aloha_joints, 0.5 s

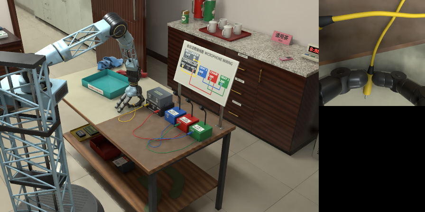R joints 46 68 20 91 -39 29 -128, 649 -350 2, -1 3 -100, -59 81 3, 4, tips 0 -18 156, 30 119 162, 0 10 158, -30 119 162. Torso joints 643. Base. Camera -1428 -1005 1280, 84 19 -51, 22 -98 0
[0.796, 1.192, 0.349, 1.594, -0.680, 0.503, -2.242, 0.03, 0.000, -0.018, 0.156, 0.030, 0.119, 0.162, 0.000, 0.010, 0.158, -0.030, 0.119, 0.162, 0.643, 0.000, 0.000, 0.000]

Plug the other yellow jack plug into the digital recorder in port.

[0.830, 1.110, 0.374, 1.679, -0.641, 0.526, -2.215, 0.00, 0.000, -0.002, 0.148, 0.030, 0.107, 0.171, 0.000, -0.014, 0.142, -0.030, 0.104, 0.172, 0.643, 0.000, 0.000, 0.000]
